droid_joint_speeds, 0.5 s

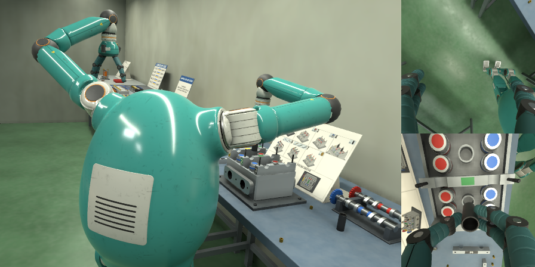R joints 91 66 -63 102 101 -96 -78, 451 -204 1055, -1 4 -100, -71 70 3, 15, tips 0 -16 145, 12 16 146, -12 16 146. L joints 147 100 -106 95 -62 115 -65, 337 429 1256, 0 0 -100, 0 -100 0, 126, tips 0 75 145, 12 -74 147, -12 -74 147. Torso joints 482. Base. Camera -881 -451 1400, 91 33 -24, 36 -93 7

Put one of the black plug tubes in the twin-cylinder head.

[-0.05, 0.00, -0.02, 0.02, -0.04, 0.04, -0.01, 1.00, 0.000, 0.000, 0.000, 0.000, 0.000, 0.000, 0.000, 0.000, 0.000, 0.00, 0.00, 0.00, 0.00, 0.00, 0.00, 0.00, 0.00, 0.000, 0.000, 0.000, 0.000, 0.000, 0.000, 0.000, 0.000, 0.000, 0.000, 0.000, 0.000, 0.000]
